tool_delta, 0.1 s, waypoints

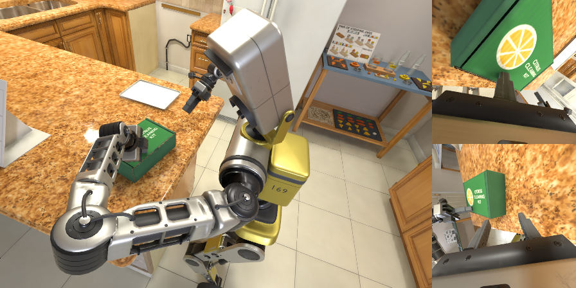R -50 555 770, -51 68 -52, 19 68 71, 60. L -185 583 534, 15 83 54, -12 -52 84, 0. Base. Camera 677, 9 69 71, 99 -13 0

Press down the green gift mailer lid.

R501501501500500500500 L499505489501500500500 B500500500
